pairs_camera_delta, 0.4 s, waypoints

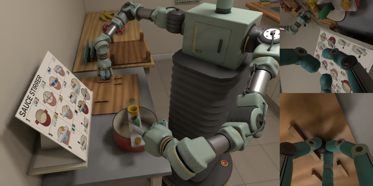R -224 -104 1372, 3 79 62, 82 -37 43, 11, tips 0 -17 146, 7 4 142, -10 10 145. L 11 130 694, -42 -10 90, 2 99 12, 10, tips 0 0 147, 16 -10 108, -16 -10 108. Base. Camera 788, -3 -78 -62

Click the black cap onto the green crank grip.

R: position x=-1 y=-7 z=+9 rotation rx=-0.1 ry=-0.1 rz=+0.1 grip=-11 thumb thumb_x=+0 thumb_y=+5 thumb_z=-2 index index_x=+5 index_y=+3 index_z=+2 middle middle_x=-1 middle_y=-7 middle_z=-1 | L: position x=+0 y=+0 z=+0 rotation rx=+0.0 ry=+0.0 rz=-0.3 grip=+1 thumb thumb_x=+0 thumb_y=-1 thumb_z=-1 index index_x=+0 index_y=+0 index_z=+0 middle middle_x=+0 middle_y=+0 middle_z=+0 | base forward=+0 left=+0 turn_left=+0.0
